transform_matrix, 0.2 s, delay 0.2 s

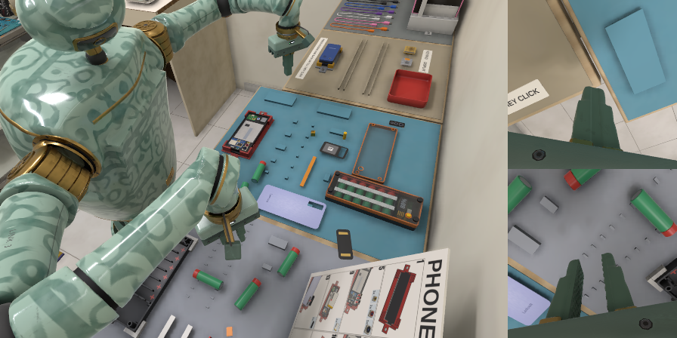R 430 -241 71, 0 2 -100, -79 -61 -1, 21. L 485 358 71, 0 1 -100, -83 -56 -1, 0. Base. Camera 560 -485 610, -17 61 -77, 98 16 -9
right matrix: 0.611 -0.791 0.002 0.430 -0.791 -0.611 0.016 -0.241 -0.011 -0.011 -1.000 0.071; gripper: 0.021
left matrix: 0.556 -0.831 0.002 0.485 -0.831 -0.556 0.009 0.358 -0.006 -0.007 -1.000 0.071; gripper: 0.000
base: 0.000 0.000 0.000

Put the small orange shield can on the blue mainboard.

right matrix: 0.442 -0.897 0.000 0.456 -0.897 -0.442 0.002 -0.343 -0.002 -0.001 -1.000 0.072
left matrix: 0.556 -0.831 0.002 0.485 -0.831 -0.556 0.010 0.358 -0.007 -0.007 -1.000 0.071
